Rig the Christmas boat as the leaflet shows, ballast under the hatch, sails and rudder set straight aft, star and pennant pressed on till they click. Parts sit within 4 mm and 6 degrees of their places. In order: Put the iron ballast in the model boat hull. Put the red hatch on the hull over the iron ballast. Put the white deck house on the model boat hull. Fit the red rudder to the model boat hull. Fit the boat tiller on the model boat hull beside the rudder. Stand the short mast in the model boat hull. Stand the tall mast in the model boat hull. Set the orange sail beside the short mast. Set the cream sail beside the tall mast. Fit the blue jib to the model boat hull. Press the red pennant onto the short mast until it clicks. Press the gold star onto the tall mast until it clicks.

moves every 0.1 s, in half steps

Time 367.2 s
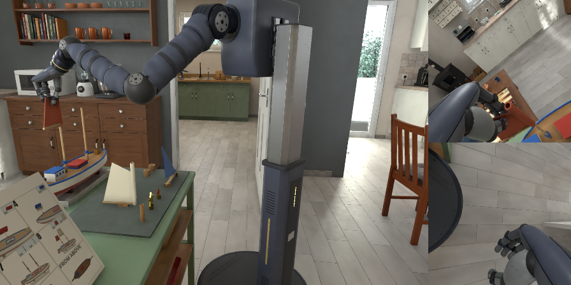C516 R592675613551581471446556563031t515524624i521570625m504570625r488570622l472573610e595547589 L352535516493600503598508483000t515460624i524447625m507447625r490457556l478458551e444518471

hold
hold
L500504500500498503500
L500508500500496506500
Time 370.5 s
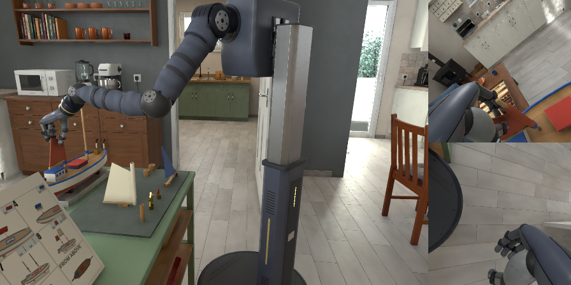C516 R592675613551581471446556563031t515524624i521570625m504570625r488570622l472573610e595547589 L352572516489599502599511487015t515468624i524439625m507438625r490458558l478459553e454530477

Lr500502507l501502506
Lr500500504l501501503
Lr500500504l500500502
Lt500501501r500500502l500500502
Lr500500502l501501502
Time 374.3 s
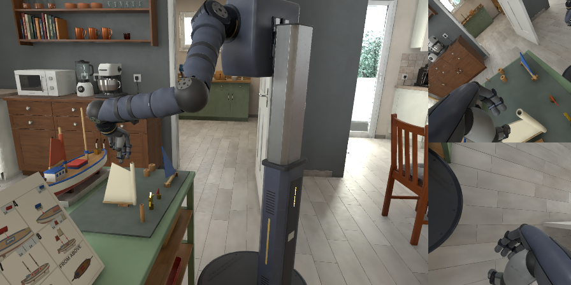C516 R592675613551581471446556563031t515524624i521570625m504570625r488570622l472573610e595547589 L417583502501600507491507401022t515472625i524435625m506435626r490460566l479461560e483520448

hold
hold
L498520501
L497538500
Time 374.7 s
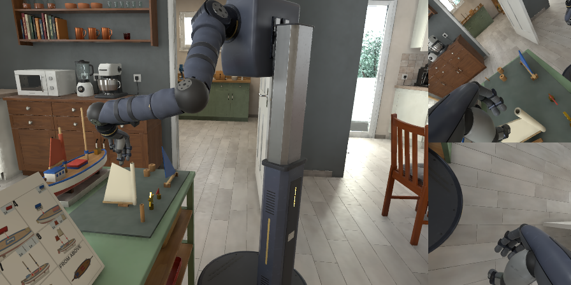C516 R592675613551581471446556563031t515524624i521570625m504570625r488570622l472573610e595547589 L418586502501600507491507401022t515472625i524435625m506435626r490460566l479461560e483521449

L500544500500502500500
L500538500
L500532500
L500526500
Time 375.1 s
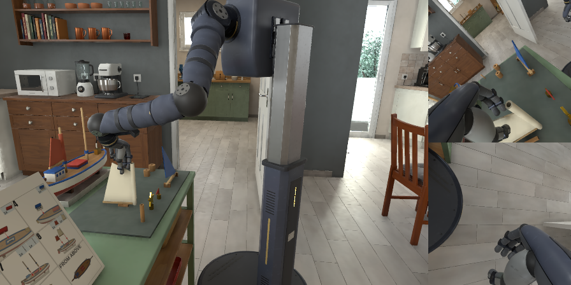C516 R592675613551581471446556563031t515524624i521570625m504570625r488570622l472573610e595547589 L417594502501600507490507401022t515472625i524435625m506435626r490460566l479461560e482524452

L500516500
hold
hold
Lt500494500i500503501m500505500
Lm500506500
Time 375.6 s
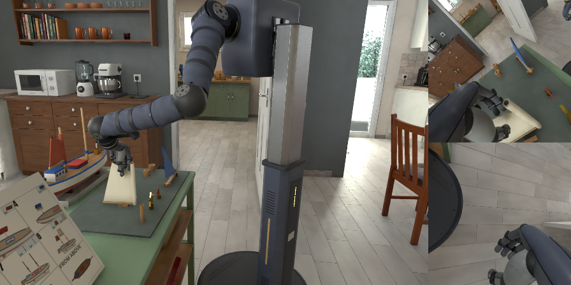C516 R592675613551581471446556563031t515524624i521570625m504570625r488570622l472573610e595547589 L417595502501600507490507401020t515471625i524436625m506436626r490460566l479461560e482525453

Lt500494499i500505500m500506499
Lt500494500i499507500m500506500
Lt500495500i500506500m500505500
Lt500496500i500506500m500505500
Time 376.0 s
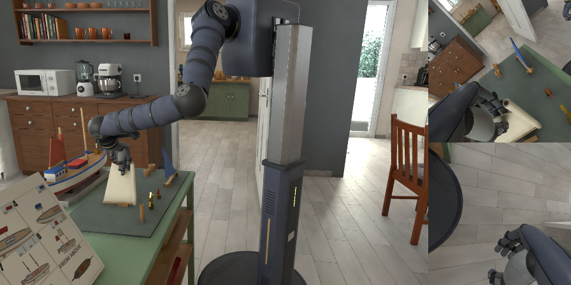C516 R592675613551581471446556563031t515524624i521570625m504570625r488570622l472573610e595547589 L417595502501600507490507401005t515463625i524443626m506444626r490460566l479461560e482525453

Lt500495500i500507500m500506500
Li500505500m500503500
Lt501494498i499503498m500502498l500500499
Lt501488495i498504497m500504496r500500497l500500498
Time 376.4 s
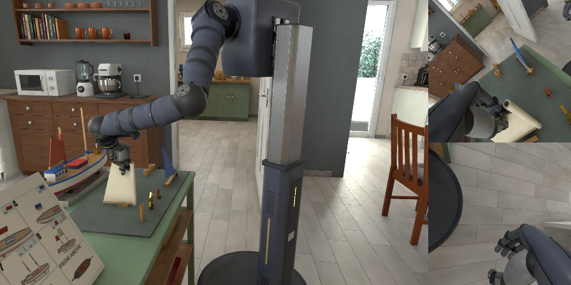C516 R592675613551581471446556563031t515524624i521570625m504570625r488570622l472573610e595547589 L417595502501600507490507401000t515462625i524447626m506447626r490460566l479461560e482525453

L500498500t502485494i498505497m500506496l501500497
L500484500i498506497r500500497
L500470500i498508497m499507497r500500497l501499497
L500464500r500500497
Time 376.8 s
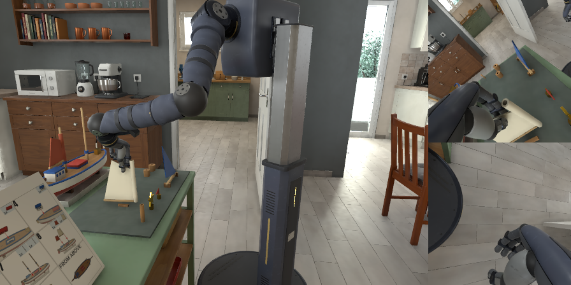C516 R592675613551581471446556563031t515524624i521570625m504570625r488570622l472573610e595547589 L417592502501600507490507401000t515460624i523446625m506446625r490460562l479461556e482523451

L500468500r500500497l500500498
L500482500m500507497r500500497l500500498
hold
hold
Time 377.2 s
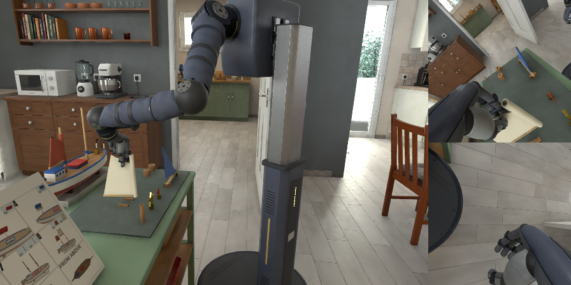C516 R592675613551581471446556563031t515524624i521570625m504570625r488570622l472573610e595547589 L417588502500600507490507401000t515460624i523446625m506447625r490460559l479461553e482522450

L488482510500490500500i499507497r500499498l500499498
L474464522500482500500
L462448532498472501500
L453438540498466501500r499499499l500499499
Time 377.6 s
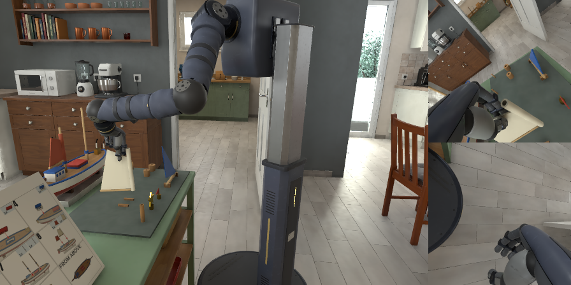C516 R592675613551581471446556563031t515524624i521570625m504570625r488570622l472573610e595547589 L412582506500600506502506400000t515460624i524447625m507446625r491459557l479460552e481522450

L450432543500464500500
L449430546500462500500
L448430544498462501500i498506498r500498499l500499500
L448430544500462503500
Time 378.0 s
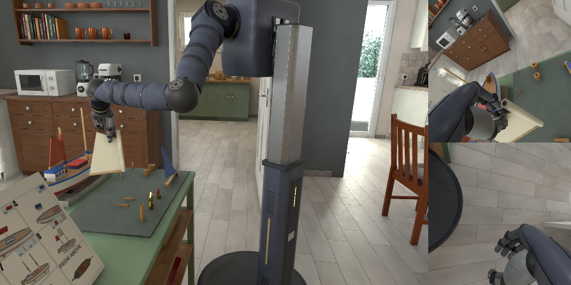C516 R592675613551581471446556563031t515524624i521570625m504570625r488570622l472573610e595547589 L401567515498600505529505405000t515460624i524446625m507446625r490458556l478459551e476521451

L449430546501462502500
L449430546500462500500
L448430544500462500500e447500524
L449430546500462500500e444498529
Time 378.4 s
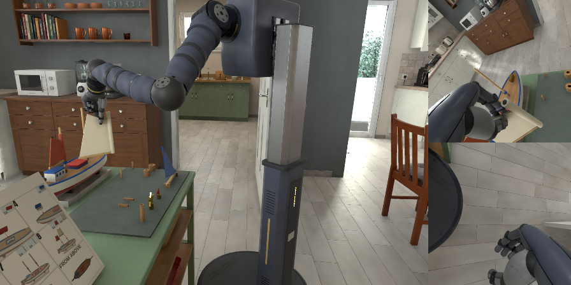C516 R592675613551581471446556563031t515524624i521570625m504570625r488570622l472573610e595547589 L390552525496600504555506416000t515460624i523446626m507447625r490457556l478458551e465520455

L451430544500462500500e438492532
L448430544498462501500
L448430544498462501500
L448430544500462503500
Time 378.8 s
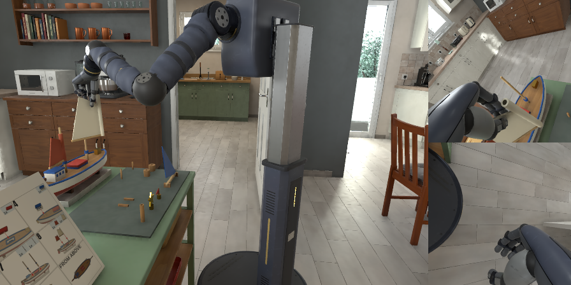C516 R592675613551581471446556563031t515524624i521570625m504570625r488570622l472573610e595547589 L379537534495600502576505435000t515460624i523446626m507447625r490457556l478458551e451517462

L449430546501462502500
L449430546500462500500
L448430544500462500500
L448430544500462503500
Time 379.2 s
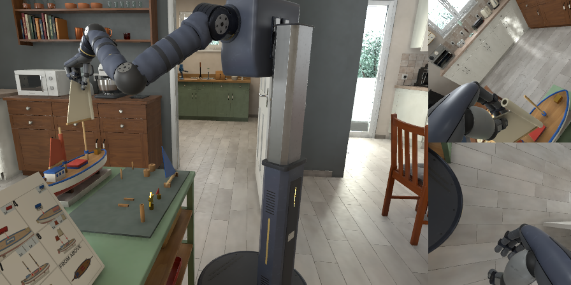C516 R592675613551581471446556563031t515524624i521570625m504570625r488570622l472573610e595547589 L368522544494600500591505459000t515460624i523446626m507447625r490457556l478458551e435511475

L453432543500464503500
L457440539498468501500
L469468529500478500500
L481496518501486502500t501487495m499508496
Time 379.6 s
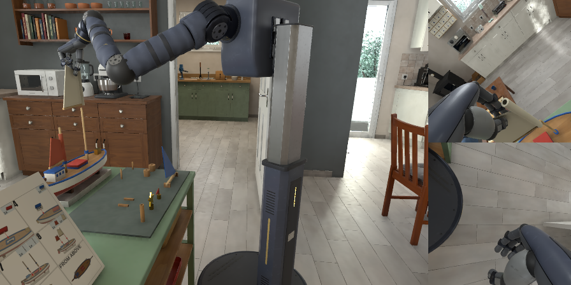C516 R592675613551581471446556563031t515524624i521570625m504570625r488570622l472573610e595547589 L359511552494600498598505481000t515460624i523446626m507447625r490457556l478458551e425506491

L492508506
hold
hold
hold
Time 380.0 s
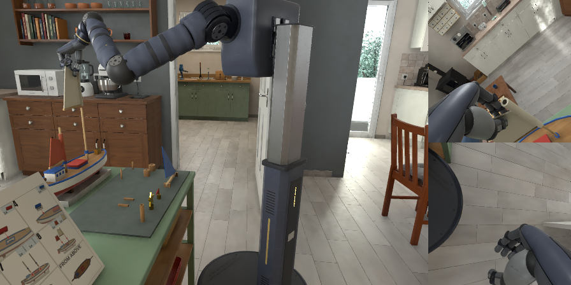C516 R592675613551581471446556563031t515524624i521570625m504570625r488570622l472573610e595547589 L358512552493600498598506483000t515460624i523446626m506447625r490457556l478458551e425506492

L501504502498502501500
L503506500500504503500
L502510499500504503500
L502510499500504503500
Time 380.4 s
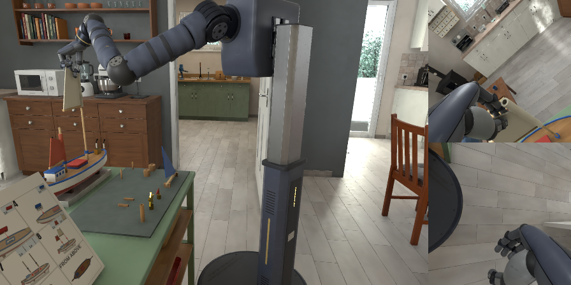C516 R592675613551581471446556563031t515524624i521570625m504570625r488570622l472573610e595547589 L358513552492600498598508481000t515460624i523446626m506447625r490457556l478458551e426507491

L502512499
L500510500
L501506502
hold
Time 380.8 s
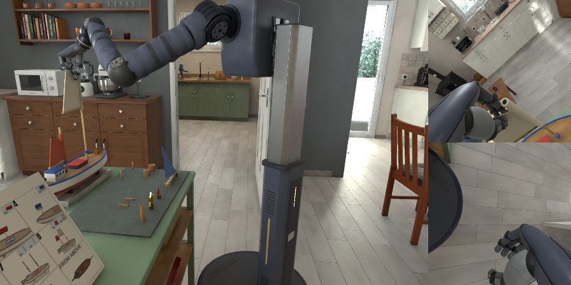C516 R592675613551581471446556563031t515524624i521570625m504570625r488570622l472573610e595547589 L358515552491600498598508480000t515460624i523446626m506447625r490457556l478458551e427508490

L500500500
hold
L500504500
L500524500
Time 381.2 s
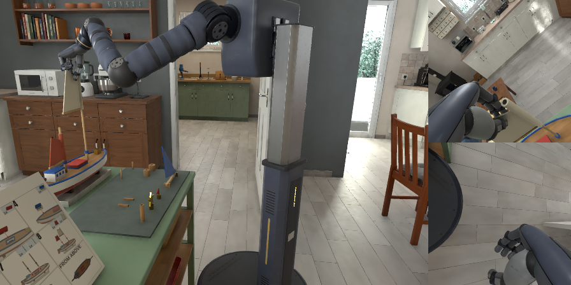C516 R592675613551581471446556563031t515524624i521570625m504570625r488570622l472573610e595547589 L358516552491600498598508480000t515460624i523446626m506447625r490457556l478458551e427508490

L500546500
L500562500
L500568500
L500572500t500487495i499506498
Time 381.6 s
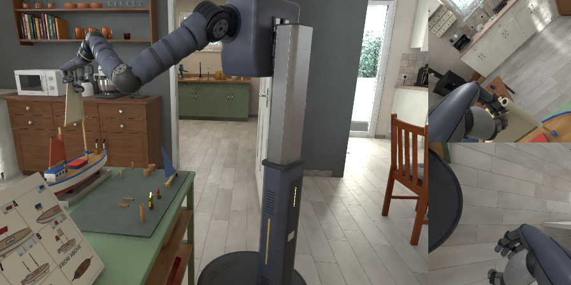C516 R592675613551581471446556563031t515524624i521570625m504570625r488570622l472573610e595547589 L358530552491600498598508480000t515460624i523446626m506447625r490457556l478458551e430513488

L500572500
L502574499
L502574499
L500572500
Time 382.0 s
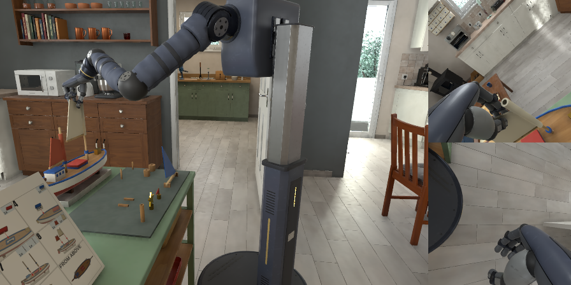C516 R592675613551581471446556563031t515524624i521570625m504570625r488570622l472573610e595547589 L358545552491600498598508480000t515460624i524446626m506447625r490457556l478458551e435518487

L500570500
L500566500
L500560500
L500544500
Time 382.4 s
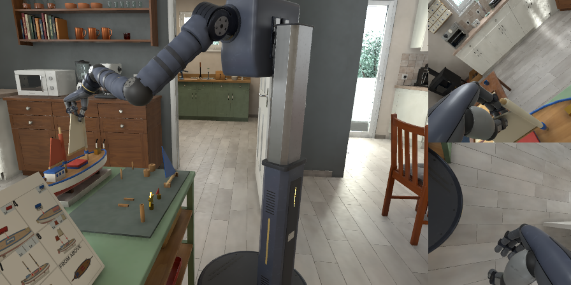C516 R592675613551581471446556563031t515524624i521570625m504570625r488570622l472573610e595547589 L358559552492600498598508480000t515460624i524446626m506447625r490457556l478458551e439522487

L500528500
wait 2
L500500500
L500500500
Lt501490497i499504499m499506497
